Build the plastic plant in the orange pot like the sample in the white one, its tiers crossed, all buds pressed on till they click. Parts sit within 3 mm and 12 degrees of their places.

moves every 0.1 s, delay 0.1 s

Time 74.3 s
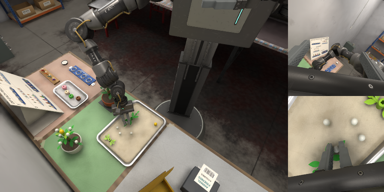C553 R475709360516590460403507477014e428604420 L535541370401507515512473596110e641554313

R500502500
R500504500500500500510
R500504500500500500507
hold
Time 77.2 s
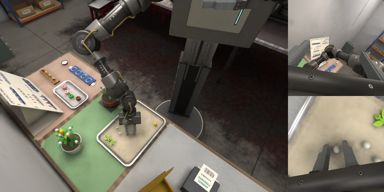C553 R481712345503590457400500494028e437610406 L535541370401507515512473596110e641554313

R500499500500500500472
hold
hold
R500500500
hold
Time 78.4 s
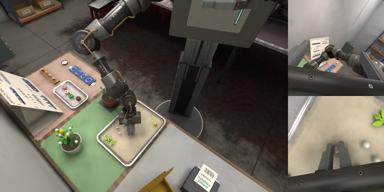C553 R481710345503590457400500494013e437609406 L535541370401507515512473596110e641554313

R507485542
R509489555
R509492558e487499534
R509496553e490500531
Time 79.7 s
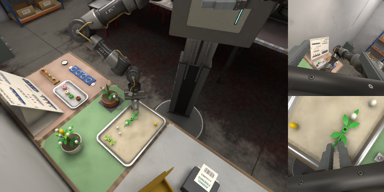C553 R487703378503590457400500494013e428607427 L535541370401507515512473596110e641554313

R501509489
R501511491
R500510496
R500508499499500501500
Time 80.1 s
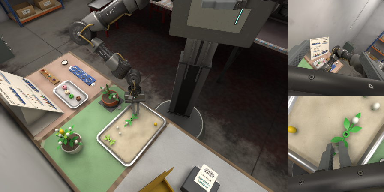C553 R487706374503590457400500494013e430609424 L535541370401507515512473596110e641554313

R500507500498500502500
R501508501497500503500
R500507501496500504500
R500506501496500504500
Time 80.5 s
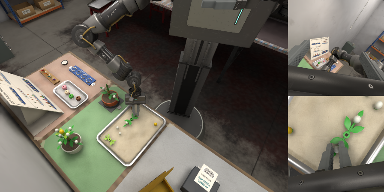C553 R487709374501589455400498494013e432612424 L535541370401507515512473596110e641554313

R499506502
R499507502500500501500
hold
hold
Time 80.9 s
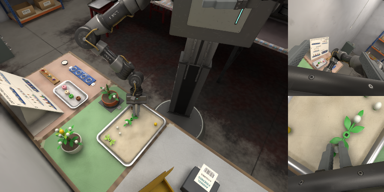C553 R487710374497587451400494495013e433615426 L536541371401507515512473596110e641554313

R499503501
R500500500500500500500
R500497499501500498500
R500495499503500497500
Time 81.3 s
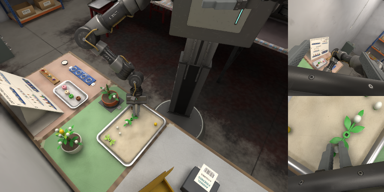C553 R487710374497587451400494495013e433615426 L535541370401507515512473596110e641554313

R500494499504500496500
R500494500505500496500
R499496500
hold
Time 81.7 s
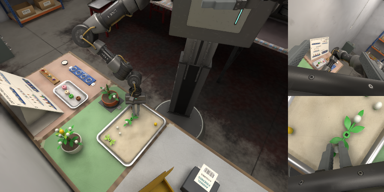C553 R487708374501589455400499495013e431611425 L535541370401507515512473596110e641554313

hold
hold
R500493500
R500484501
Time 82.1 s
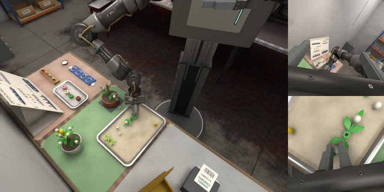C553 R487708374502590456400500494013e431610424 L535541370401507515512473596110e641554313

R496470503500499500500
R490461508e483470511
R480456515500497500500
R472459522500496500500
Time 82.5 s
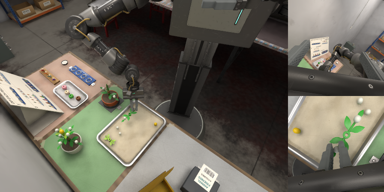C553 R484696376503590456400500493013e427604427 L535541370401507515512473596110e641554313

R466463527500495500500
R464467529500495500500
R463469531500495500500
R464470533500496500500
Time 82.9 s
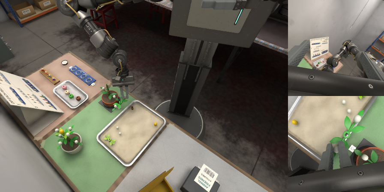C553 R471681386505590456401499487013e420587445 L535541370401507515513473596110e641554313

R467470534500499500500
R470471534
R476476530500503500500
R482481525500505500500
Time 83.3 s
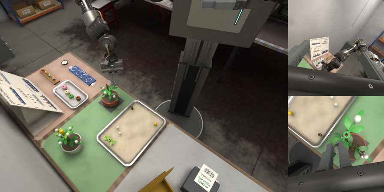C553 R459669400506590456401499485013e421571468 L535541370401507515513473596110e641554313

R488487518501505500500
R492492511e507492519
R496497505500501500500
hold
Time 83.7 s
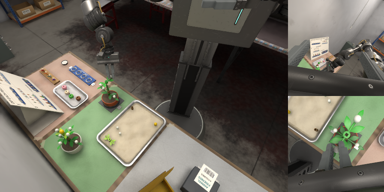C553 R454665406504590457400500490013e424564480 L535541370401507515512473596110e641554313

hold
hold
R500504500
R500509500500501499500
R500512500
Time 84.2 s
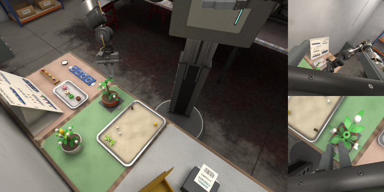C553 R454665407504590456400499491013e425564481 L535541370401507515512473596110e641554313

R500513500
R500515500
R500517500
R500523500
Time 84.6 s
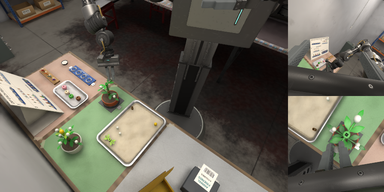C553 R454670407504590456400500491013e424566478 L535541370401507515512473596110e641554313

R500526500
R500523500
R500515500
R500507500
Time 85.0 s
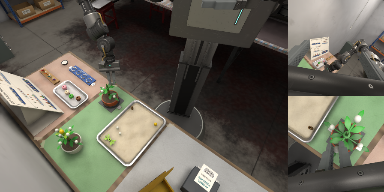C553 R454680407504590456400500491013e421571471 L535541370401507515512473596110e641554313

hold
R501500500
hold
hold
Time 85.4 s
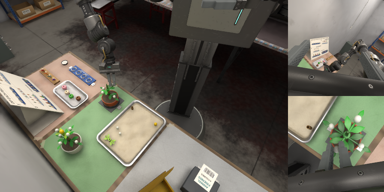C553 R454682407504590456400500491013e421572470 L535541370401507515512473596110e641554313

hold
R500500500500500500510
R500499500500500500507
hold
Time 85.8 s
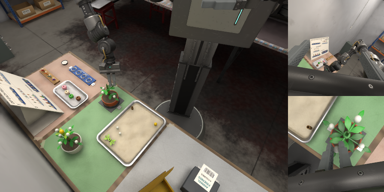C553 R454682407504590456400500491019e421572470 L535541370401507515512473596110e641554313

hold
hold
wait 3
R500493500
R501485500
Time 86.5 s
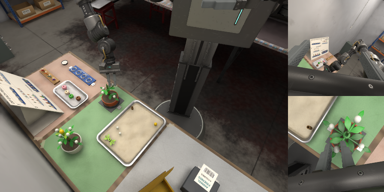C553 R454681407504590456400500491020e421572470 L535541370401507515512473596110e641554313

R504479496500498500500
R510481490500497500504
R520496482500495500500
R530514475500494500500
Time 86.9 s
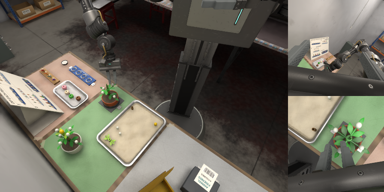C553 R456674404505590456401500489020e422569473 L535541371401507515512473596110e641554313

R536529471501494500500
R537537472501495500500
R537541475500496500500e503544442
R535542480499496500500
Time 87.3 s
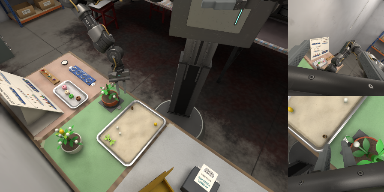C553 R470686393509590458402501481024e419582455 L535541370401507515512473596110e641554313

R528539485
R521535491500498500500
R512525495
R507516498
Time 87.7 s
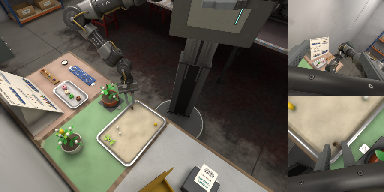C553 R480701387510590458403501478024e423598438 L535541370401507515512473596110e641554313

R503508500
hold
R500500500
hold
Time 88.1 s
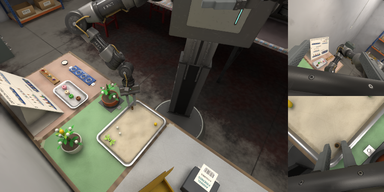C553 R481704387510590457403500477024e425602436 L535541370401507515512473596110e641554313

hold
R500503498
R501508496
R501513495
R501515496
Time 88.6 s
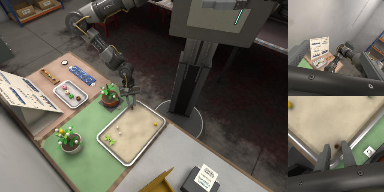C553 R481705386510590457403500478024e425603435 L535541370401507515512473596110e641554313

R500513498
R500509500
R500505500
R500502501500500501500
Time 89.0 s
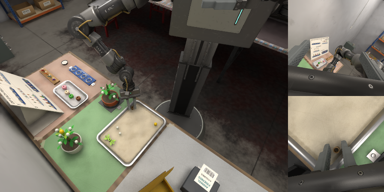C553 R481710385510590457403501477024e427606433 L535541370401507515512473596110e641554313

hold
R501500501500500500476
R500500500
R500500500
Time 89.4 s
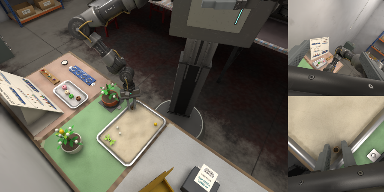C553 R482711385510590457403500477024e427607433 L535541370401507515512473596110e641554313

hold
hold
hold
R500492500
R499482500
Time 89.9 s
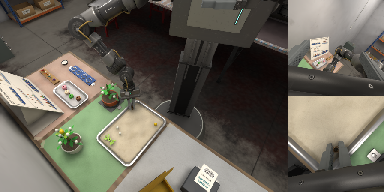C553 R481711385510590457403500477013e427606433 L535541370401507515512473596110e641554313

R494467501500501500500e489476508
R489455503500503500500e485466515
R478449507500506500500e484459527
R470448509500508500500e485454534
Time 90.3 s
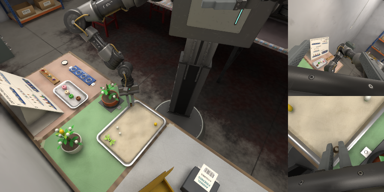C553 R479700386509590457402500479013e423598437 L535541370401507515512473596110e641554313

R462452510500509500500e489454540
R458457511500510500500e494459547
R455461513500511500500e499463551
R455463515500512500500
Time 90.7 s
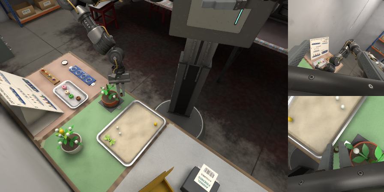C553 R466681390504590456400500491013e419581453 L535541370401507515512473596110e641554313

R462469516500512500500
R470477518500511500500
R480485515500508500500
R488491510500506500500
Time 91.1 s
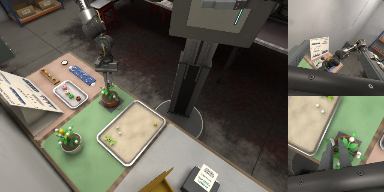C553 R451668397497590456400500507013e421570471 L535541370401507515513473596110e641554313

R495497505
hold
R499500500
hold
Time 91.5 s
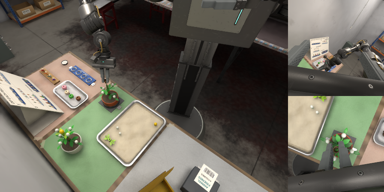C553 R447666399495590456401500512013e423568476 L535541370401507515512473596110e641554313

hold
R500504500
R500508500500500501500
R500511500
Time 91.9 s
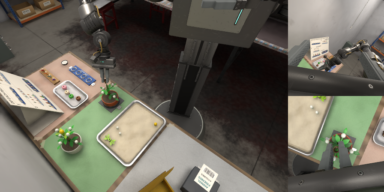C553 R447666399495590456401500512013e423568476 L535541370401507515512473596110e641554313

R500512500
R501512500
R501513501
R500516501
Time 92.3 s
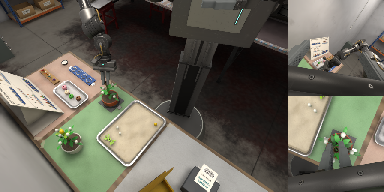C553 R447671399494590456401500512013e422570473 L535541370401507515512473596110e641554313

R500520500
R500518500
R500512500
R500505500
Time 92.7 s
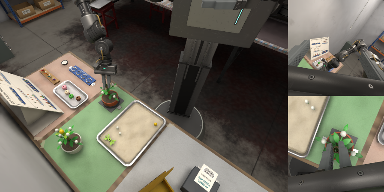C553 R447678400494590456401500512013e421572468 L535541370401507515512473596110e641554313

hold
hold
R500500500
hold
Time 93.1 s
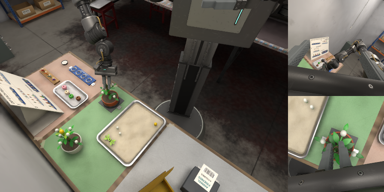C553 R447679400494590456401499512013e421573467 L535541370401507515512473596110e641554313

R500500500501500500515
hold
R500500500500500500500
hold
